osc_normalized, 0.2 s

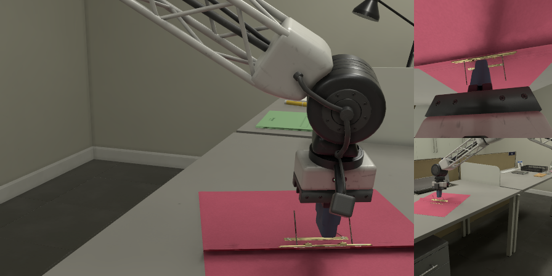R 1083 351 797, -8 19 -98, -93 -38 0, 0. Camera 1141 -317 1079, -33 92 -24, 94 33 0

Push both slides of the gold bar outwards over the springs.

[-0.002, -0.001, -0.093, 0.000, 0.000, 0.000, 1.00]
